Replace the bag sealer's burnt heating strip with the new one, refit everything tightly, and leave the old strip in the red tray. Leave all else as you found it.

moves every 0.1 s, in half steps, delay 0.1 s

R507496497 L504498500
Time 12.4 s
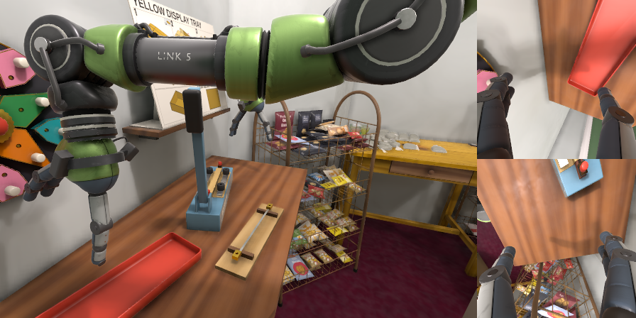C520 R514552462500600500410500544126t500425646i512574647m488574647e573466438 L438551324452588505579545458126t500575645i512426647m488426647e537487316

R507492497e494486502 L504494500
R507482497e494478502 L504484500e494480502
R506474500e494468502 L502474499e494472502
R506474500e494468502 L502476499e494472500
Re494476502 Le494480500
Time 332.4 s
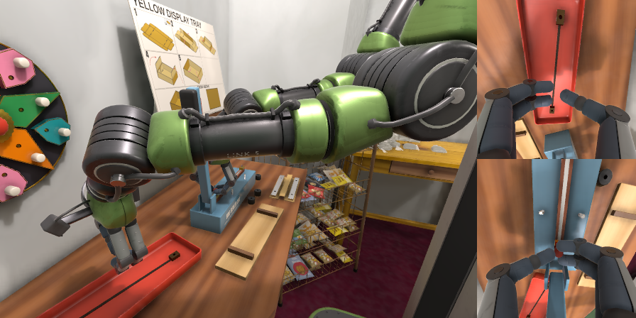C520 R487574389501600500598500482002t500490629i512509630m488509631e583497414 L452573329495600504425493565009t500514629i512487631m488487631e553501322

hold
hold
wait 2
Rt500501499i500499499m500499499
Rt500497500i500503500m500503500
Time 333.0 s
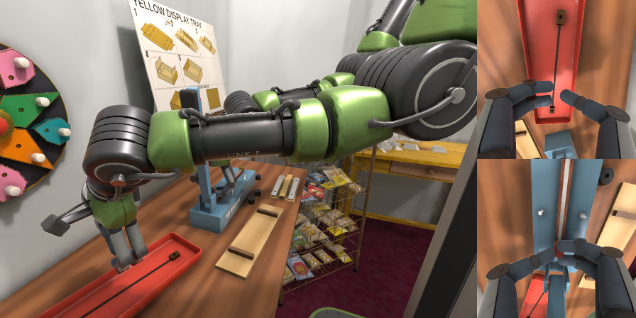C520 R487575389500600500598500482002t500490629i512508630m488509630e583497414 L452573329495600504425493565009t500514629i512487631m488487631e553501322

Rt500494500i500506500m500506500
Rt500494501i500506501
Ri500506501m500505501
Ri500503500m500502500
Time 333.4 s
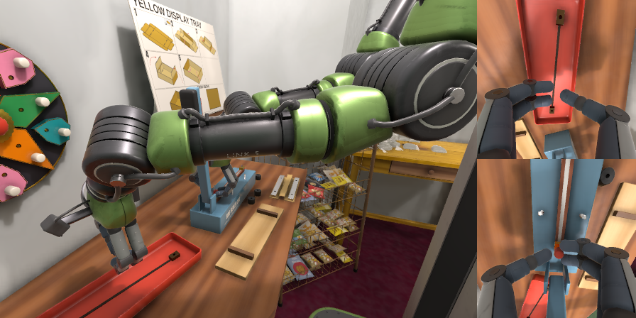C520 R487575389501600500598499482012t500484629i512514630m488514630e583497414 L452573329495600504425493565009t500514629i512487631m488487631e553501322

R502492499i500501500m500501500
R502484501
R502474501
R502468501
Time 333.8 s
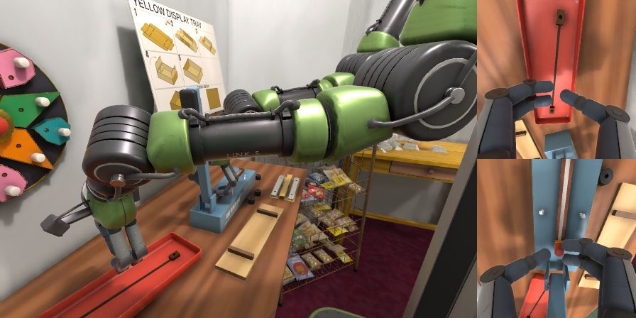C520 R487574389500600500598500482015t500483630i512516630m488515631e583497414 L452573329495600504425493565009t500514629i512487631m488487631e553501322

R498474507502500506500
R494486514502500514500
R491494519504500520500
R489498520502500522500
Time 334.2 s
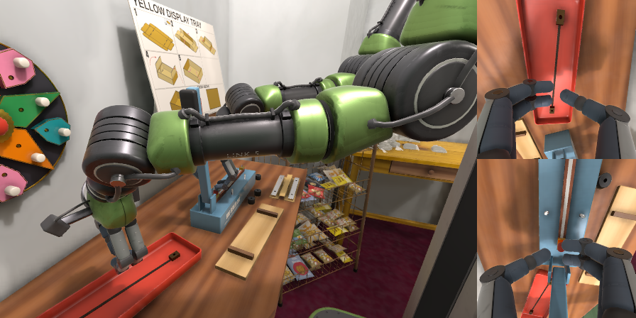C520 R486570390496600501598504482015t500483630i512516630m488515631e585498414 L452573329495600504425493565009t500514629i512487631m488487631e553501322

R494500514503500518500
hold
hold
hold
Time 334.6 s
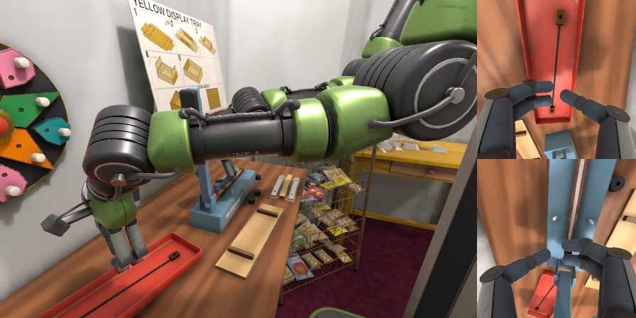C520 R484570392487599502597513482015t500483630i512516630m488515631e589500416 L452573329495600504425493565009t500514629i512487631m488487631e553501322

hold
R502500501
R502502501
R502506501
R502508501
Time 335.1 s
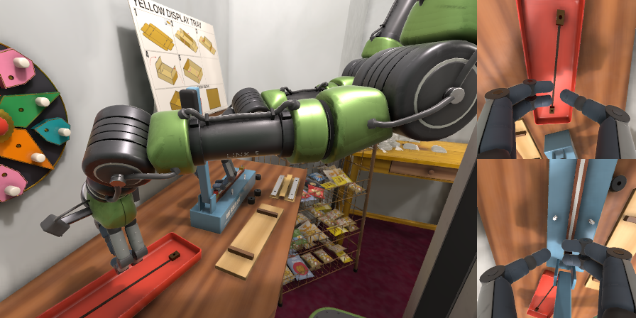C520 R484571392487599503597513482015t500483630i512516630m488515631e589500416 L452573329495600504425493565009t500514629i512487631m488487631e553501322

R505510503
R507512502
R507514502
R507516502
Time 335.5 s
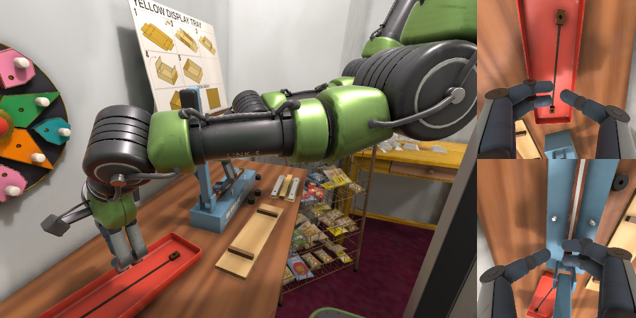C520 R484572392487599502597514482014t500483630i512516630m488514629e589499416 L452573329495600504425493565009t500514629i512487631m488487631e553501322

R507518504m500502503
R506520505m500503505
Rm500504506
Rm500505507
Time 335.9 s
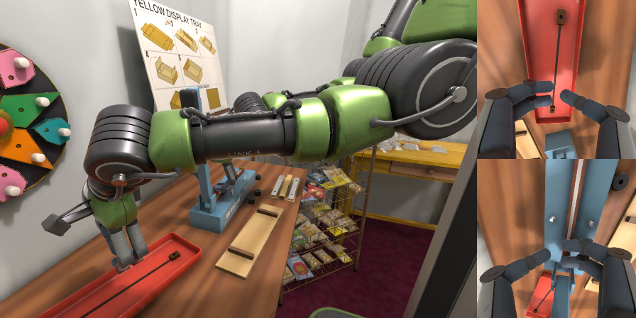C520 R485573392486599502597514482013t500483630i512516630m488512626e589499416 L453573329495600504425493565009t500514629i512487631m488487631e553501322

Rm500506508
Rm500507509
Rm500508510
Rm500509511
R506520505m500509511
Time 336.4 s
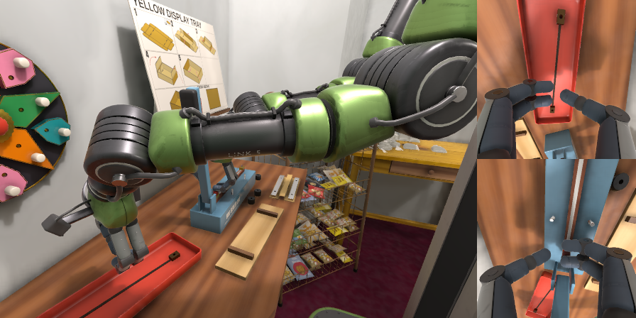C520 R485573392487599501597514482013t500483630i512516630m488512626e588499416 L453573329495600504425493565009t500514629i512487631m488487631e553501322

R506524505m500510511
R507528504m500511512
R507530504m500512512
Rm500513513
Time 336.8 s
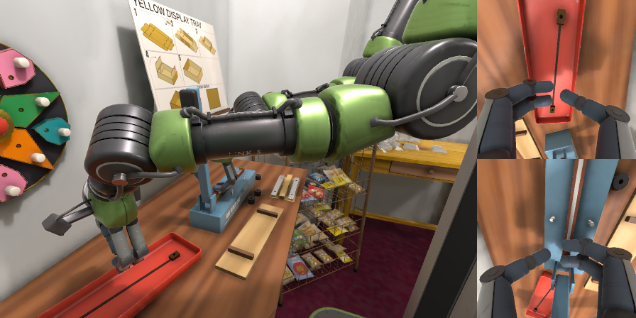C520 R485573392486599501597514482013t500483630i512516630m488512627e588499416 L453573329495600504425493565009t500514629i512487631m488487631e553501322

R506530507m500514513
Rm500516514
hold
Rm500516513
Rm500517513
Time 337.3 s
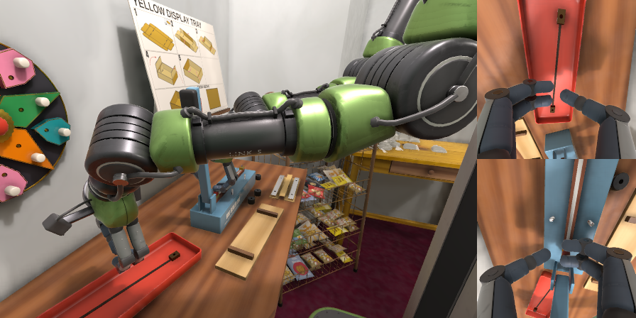C520 R485573392486599501597514482013t500483630i512516630m488512628e589499416 L453573329495600504425493565009t500514629i512487631m488487631e553501322

R506528505t500498500i500502500m500520512
R504520505m500521512
R501508504m500522512
R501500502m500522512
R502494501m500521511
